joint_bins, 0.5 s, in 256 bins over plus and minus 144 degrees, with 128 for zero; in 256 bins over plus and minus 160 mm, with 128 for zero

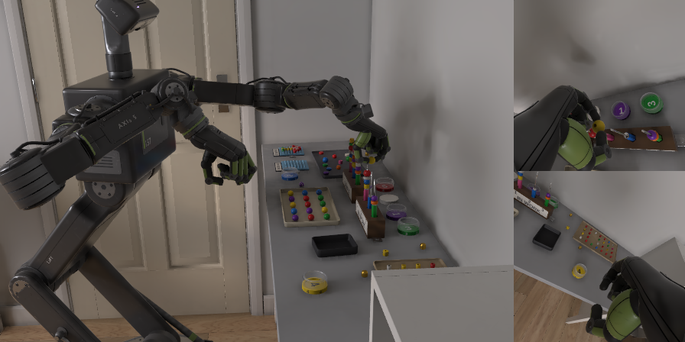R joints 82 80 -58 132 81 -81 43, 390 -287 238, 0 1 -100, 99 16 0, 13, tips 17 27 106, 18 67 107, 7 44 74, -10 40 66, -21 39 60. L joints 85 7 -71 56 39 -99 81, 654 95 171, -2 0 -100, -76 -66 2, 7, tips 17 -31 106, 18 -62 108, 6 -43 71, -10 -40 63, -22 -40 57. Torso joints 375. Base. Camera 729 -1329 660, -24 91 -34, 97 25 -4

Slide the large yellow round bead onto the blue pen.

128 128 128 128 128 128 128 35 128 128 128 128 128 128 128 128 128 128 128 128 128 128 128 128 127 128 127 128 128 128 17 128 128 128 128 128 128 128 128 128 128 128 128 128 128 128 128 128 128 128
